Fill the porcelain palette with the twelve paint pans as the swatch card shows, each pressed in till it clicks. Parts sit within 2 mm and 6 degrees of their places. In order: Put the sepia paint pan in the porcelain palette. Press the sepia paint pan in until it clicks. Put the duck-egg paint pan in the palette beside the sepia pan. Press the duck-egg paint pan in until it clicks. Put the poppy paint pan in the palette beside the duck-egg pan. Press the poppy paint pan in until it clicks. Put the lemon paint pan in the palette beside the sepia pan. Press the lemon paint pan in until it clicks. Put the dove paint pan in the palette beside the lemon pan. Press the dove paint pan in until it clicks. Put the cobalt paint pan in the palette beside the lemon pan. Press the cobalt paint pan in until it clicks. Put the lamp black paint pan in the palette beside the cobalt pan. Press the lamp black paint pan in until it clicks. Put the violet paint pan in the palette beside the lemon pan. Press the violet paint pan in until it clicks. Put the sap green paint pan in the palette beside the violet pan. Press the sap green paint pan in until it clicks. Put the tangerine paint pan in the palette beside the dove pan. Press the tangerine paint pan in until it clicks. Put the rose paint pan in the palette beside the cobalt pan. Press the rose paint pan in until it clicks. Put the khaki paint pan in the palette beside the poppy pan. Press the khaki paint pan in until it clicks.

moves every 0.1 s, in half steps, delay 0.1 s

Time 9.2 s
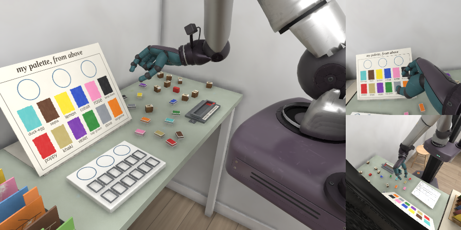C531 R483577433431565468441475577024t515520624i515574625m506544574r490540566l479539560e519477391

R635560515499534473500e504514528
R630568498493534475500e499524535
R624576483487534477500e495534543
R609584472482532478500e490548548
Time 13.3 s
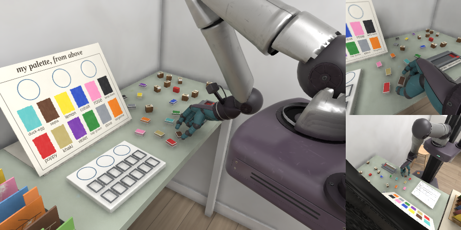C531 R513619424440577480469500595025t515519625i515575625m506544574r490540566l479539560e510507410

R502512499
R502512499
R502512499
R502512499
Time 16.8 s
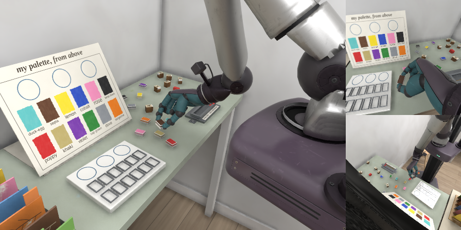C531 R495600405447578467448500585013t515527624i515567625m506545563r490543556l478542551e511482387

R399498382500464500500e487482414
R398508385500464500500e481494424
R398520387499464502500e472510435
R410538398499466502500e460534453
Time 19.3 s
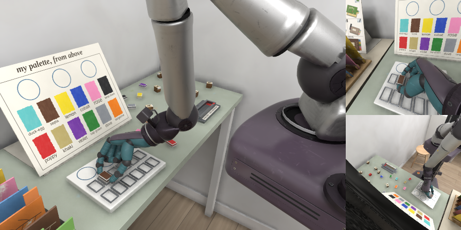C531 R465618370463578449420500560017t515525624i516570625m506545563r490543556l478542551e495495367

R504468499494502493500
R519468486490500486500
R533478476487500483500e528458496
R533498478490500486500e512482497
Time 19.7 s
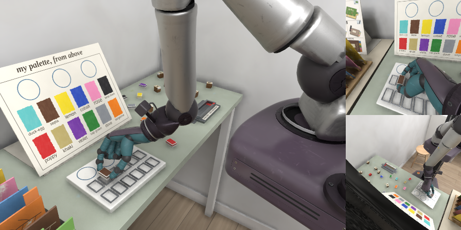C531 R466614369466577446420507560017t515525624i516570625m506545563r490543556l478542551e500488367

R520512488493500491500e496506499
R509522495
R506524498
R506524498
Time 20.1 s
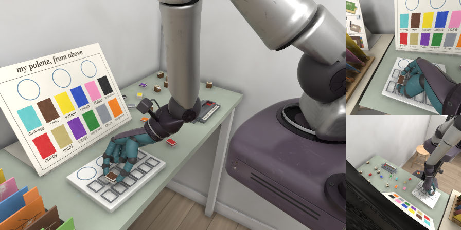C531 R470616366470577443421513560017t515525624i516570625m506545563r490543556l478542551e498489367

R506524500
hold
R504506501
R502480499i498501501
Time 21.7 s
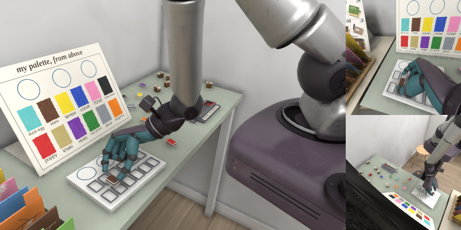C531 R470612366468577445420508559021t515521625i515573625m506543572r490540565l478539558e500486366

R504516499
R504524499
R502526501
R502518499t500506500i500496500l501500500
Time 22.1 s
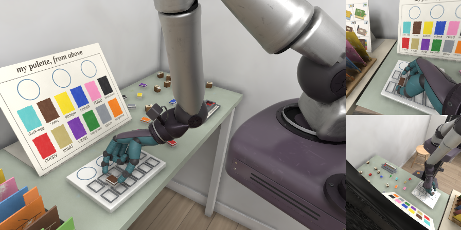C531 R470615366464578448418500558021t515521625i515573625m506543574r490540566l478539559e496493365

R502510499
Rt500506500i500496500
Ri500496500
R502494499t500501500i500499500
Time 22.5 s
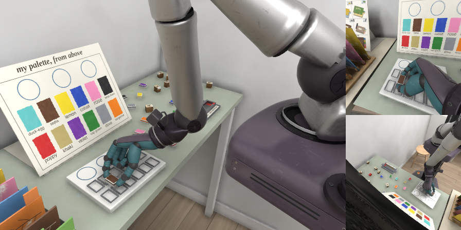C531 R470617366464577448418500558014t515527625i515570625m506543574r490540566l479539559e495495366

R502484499t500507498i501494499r500500499
R499480502t501514496i502488497m500500497r500500497l500500497
R494484508t501517495i502483495
R487492512500502500500m500500497r500500497l501500497
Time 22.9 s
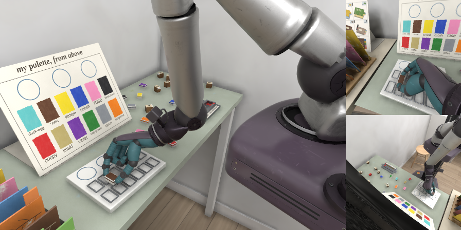C531 R469615367464578448418500558012t515529624i516569625m506543571r490540563l479539557e496492366

R483496515t501516495i502483495m500500497r500500497l501501498
R483496513m500500497l501501498e501496496
R483496513m500500497r500500497l500500498
R486498510m500500497l500500498
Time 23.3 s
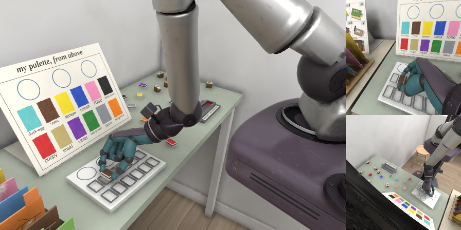C531 R466614369463578449419500558011t515529624i515568625m507543568r490540560l479540554e497491366

Rm500500497r500501497l500500498
hold
R502500501m500501497r500501498l500501498
hold
Rr499501498
hold
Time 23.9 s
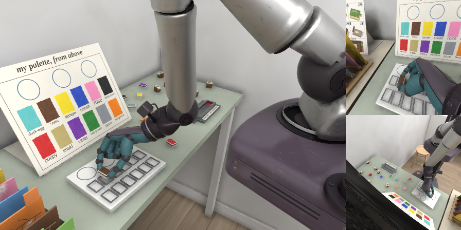C531 R465614370463578449419500558012t515529624i515568625m507544563r490542556l478541551e497491366

hold
R504506499500502500500
R503514497500504500500
R503518497
R502516499t501512497i501487497m500501500r500501500l500501500
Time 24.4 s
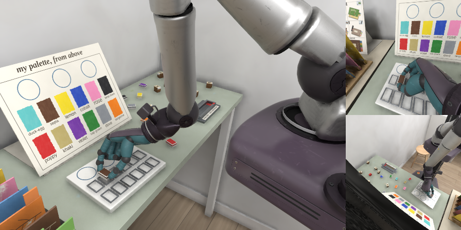C531 R465616370463578449420500560012t515529624i515568625m507544563r490542556l478541551e496493366

R500508500t500504499i500496499m500501500l500501500
R499502502t500499500i500501500m500499500r500499500l500499500
Rt500497500i501503500m500499500r500499500l500499500
hold
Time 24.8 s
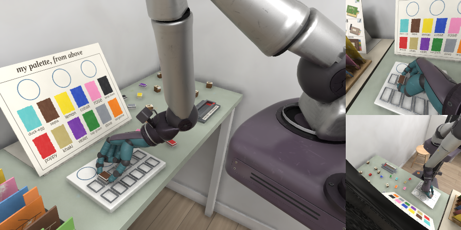C531 R465618370462578449420500560015t515527624i515570625m507544563r490542556l478541551e495495366

Ri500502500
R502496499i500499500
R502482499497500497500
R502470501496500495500
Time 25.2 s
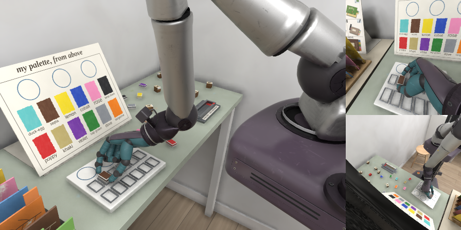C531 R465617370463578449420501560017t515525624i516571625m507544563r490541556l478541551e495494366

R502470501496500495500
Rt500498500i500501500m500500505r500499502l501499502
Rt500497500m500499507r500499506l501499505
Ri499501500m500499507r500499505
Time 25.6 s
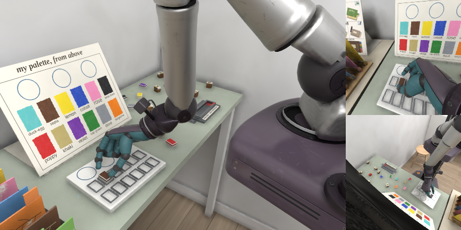C531 R465613370465578448420504560018t515524624i516571625m507543567r490540559l478540553e499489366

Rm500500506
Rr500500502l500500502
R512498492497500497500r500500502
R530496481491500488500m500500502r500500502l500500502
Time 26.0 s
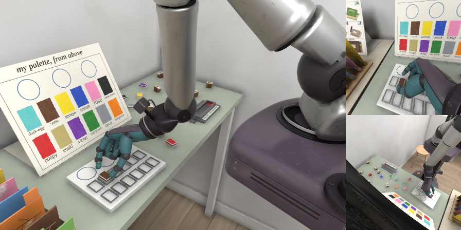C531 R465613370465578448420504560019t515522624i515571625m507543573r490540562l478540556e499489366

R537500475488500485500r500500502
R528508482r500500502l501500502e502498499
R514518492r500500502
R506524498
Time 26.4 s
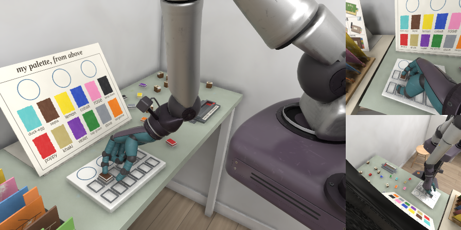C531 R469614367470577443421512559019t515522624i515571625m507543574r490540565l479540559e500488367

R506526498l500499501
R508532498i499502501
R511534495
Ri497505502
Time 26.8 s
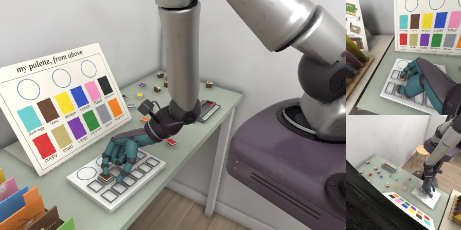C531 R469616368467576444420510560017t515522624i518567624m507543574r490540566l478539560e498490368

R510516491i496507502
R506486490i495509502
R504474491i494509502
R501476496i495508501
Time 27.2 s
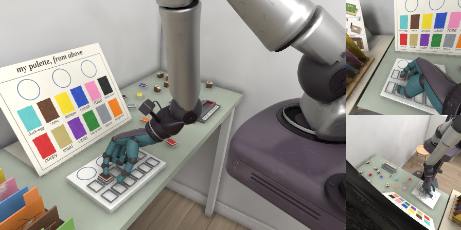C531 R470615367469577444420511559019t515522624i516571625m507543574r490540566l478539560e498489368

Ri499501500
Ri501497499
Ri501496499
hold
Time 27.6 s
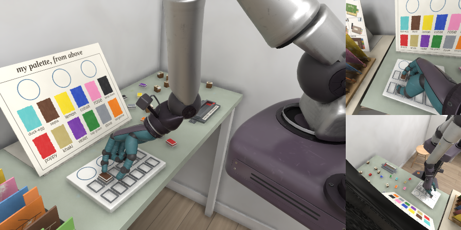C531 R469612367470577443421513559020t515522624i514573625m507543574r490540566l478539560e501485367

R504494499t500496500i501502500e500498492
R505480503
R507464509
R513452525502498499500i500501500
R520450542502494501500
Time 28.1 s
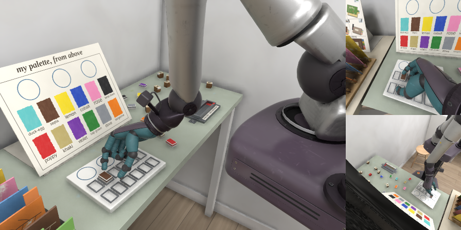C531 R470609367470577443420513559025t515519624i515575625m507543574r490540566l478539560e505481367

R529456560504492501500
R535464573504490501500
R539472583504490501500e531484545
R541478590505490503500e523494548
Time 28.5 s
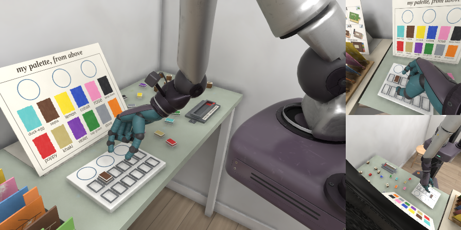C531 R474602378473578444418511556025t515518624i515575625m507543574r490540566l478539560e512475374

R545486596505490503500
R549490603505488503500
R555494611505488503500
R560494620505486503500
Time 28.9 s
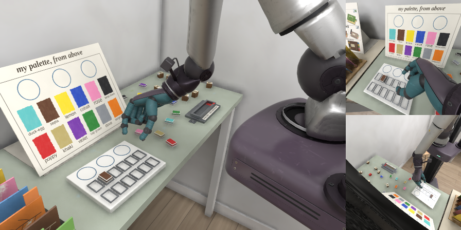C531 R481599394475579445414508551025t515518624i515575625m507543574r490540566l478539560e516476384

R562498628507486502500e512532575
R566502633507484502500e509542578
R568508633505484503500
R568516633505484505500
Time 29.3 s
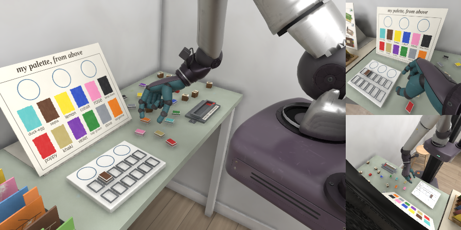C531 R492599416478581446410505543025t515518624i515575625m507543574r490540566l478539560e518482397

R566526627505484505500
R564536621505484505500
R552552600505486505500
R538566579505488503500
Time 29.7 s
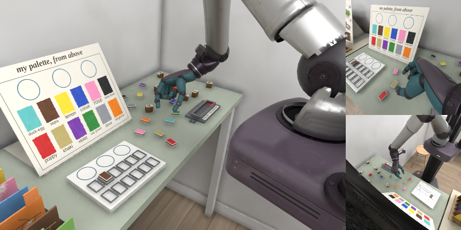C531 R503604438482582446406502534025t515518624i515575625m507543574r490540566l478539560e521494413

R517568547505492503500
R502560524502496501500
R498540507
R498520501
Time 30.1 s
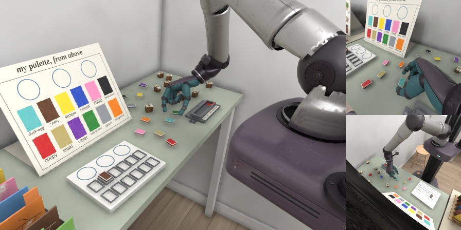C531 R506614446483583446405500530025t515518624i515575625m507543574r490540566l478539560e523503419

hold
R499500498
hold
hold
hold
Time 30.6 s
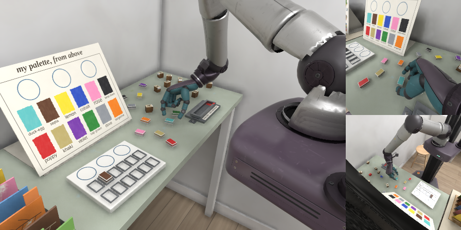C531 R505617446483583447405500530025t515518624i515575625m507543574r490540566l478539560e522505420

R496512499500498500500t500501500i500499500
R491522498t500505499i500495499m500500499r500500499l500500499
R491528498t500503500i500497500m499500500r500500501
R495524497t500505500i500495500m500500499r500500499
R499516498t500502501m500500501r500500501l501500500
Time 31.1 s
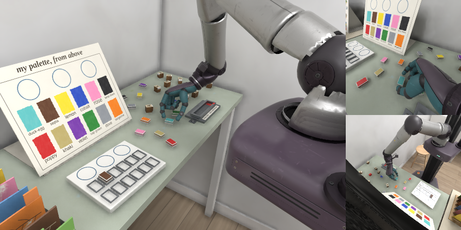C531 R504620446484583446404500529020t515522624i515572625m506543574r490540566l478539559e522509421

Rt500503500i500496500
Rt500503500i500496500
R502498499t500504500i500496500
R501486498t500501500i500499500
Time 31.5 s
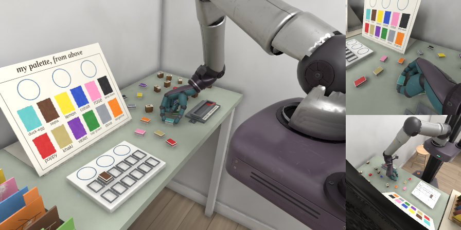C531 R504622446484583446404500529016t515524624i515568625m506543575r490540566l479539559e522509421

R499468496t501507498i501493498m500501498r500500498l500501499
R494440485500504500500t501513496i502487496m500500497r500500497l500500498
R486420471500506500500t501516496i502484495m500500497l501500497
R472414441500510500500m500500497r500500497l501500497
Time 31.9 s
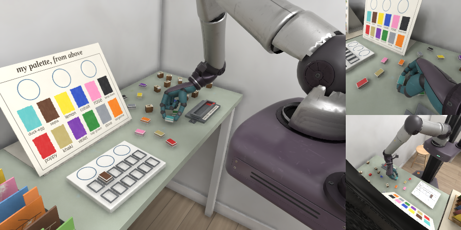C531 R503616445483583447405500530013t515526624i516566625m507543572r490540564l479539558e521502418

R456420415501514502500m500500497r500500497
R442436387501516502500t502516496i502485496m500500497r500500497l500500498
R434452373500516500500m500500497r500500497l500500498e479420400
R429468364500514500500e476432399
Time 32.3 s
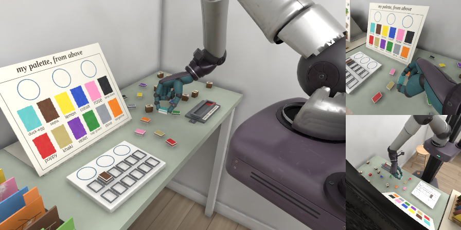C531 R497604434479583449407499537013t515527624i515566625m507543569r490540561l479539555e520490407

R429478362500514500500i502484495m500500497r500501497l500501498
R434486365500514500500
R437492370498512501500t501515496m500500497l500501498
R442498379498510501500r500501498
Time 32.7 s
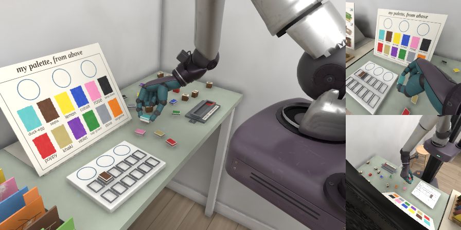C531 R483599408474583451411499546013t515527624i515566625m507544566r490541558l479540553e516477387

R445500389500510500500e482482428
R449504396500510500500m500501498r499501499l500501499e479488429
R453506403500508500500e479494431
R456510408500508500500e476500436
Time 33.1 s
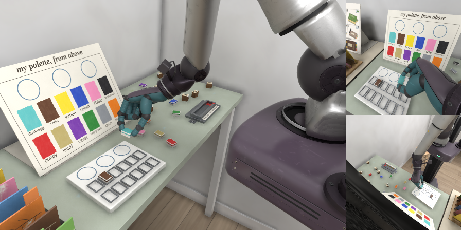C531 R474600391472583452414500550013t515527624i515566625m507544564r490541556l478541551e514475378

R459514412500508500500m500501500r500502499e475506438
R460520416500508500500e470512438
R463528419500508500500
R466538428500508500500
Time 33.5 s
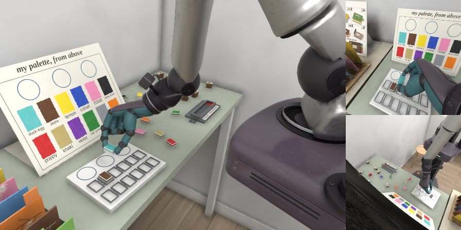C531 R466603374469583453416500555013t515527624i515566625m507545563r490543556l478541551e508477365

R471548440
R481552460500504500500
R489550476501504502500
R497534490
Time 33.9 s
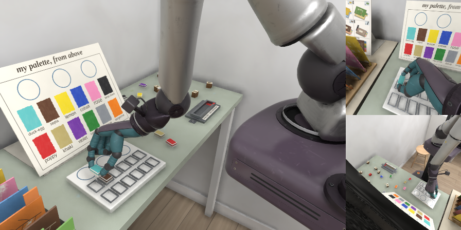C531 R460611364468583454418500557013t515527624i515566625m507545563r490543556l478541551e501485359

R501518496
R502504499500500500500
hold
hold
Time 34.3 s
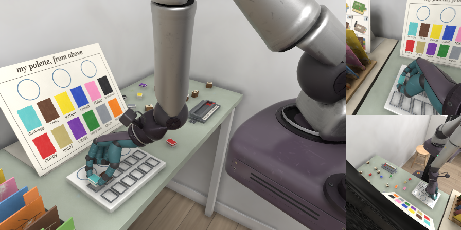C531 R460614363467583455419500558013t515527624i515566625m507545563r490543556l478541551e499487359

hold
R502508499
R502514499500498500500
R504518499
R502514501t500512497i502488497e488518495
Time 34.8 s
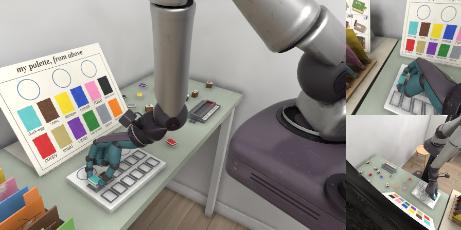C531 R460616363468583455418500558013t515527624i515566625m507545563r490543556l478541551e498489359

R502508501t500504499i501496499e492512494
Rt500499500i500501500
Rt500497500i500503500
hold
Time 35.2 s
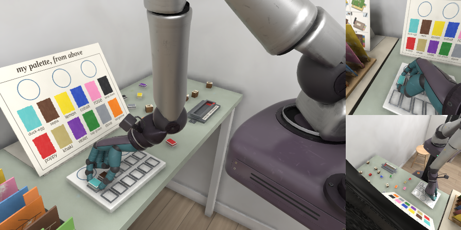C531 R460618363468583455418500558016t515525624i515568625m507545563r490543556l478541551e497490359

hold
R502496499t500499500i500501500m500499502r500499502l500499501
R502478499497500497500t500499500i500501500m500498506r500498504l500499504
R506460498494500493500i500501500m500498507r500497505l501498506
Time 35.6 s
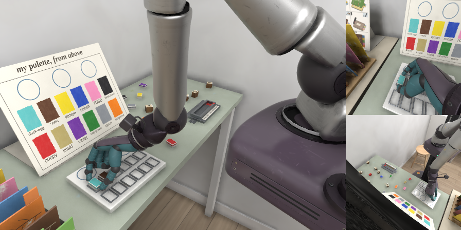C531 R460617363468583454418501558018t515523624i515570625m507544565r490542557l478541552e497490359

R522462488490500486500t500499500i500501500m500499507r500499506
R537480477486500481500m500500506l500500502
R534504480489500484500r500501503l500500502
R520518490r500500502
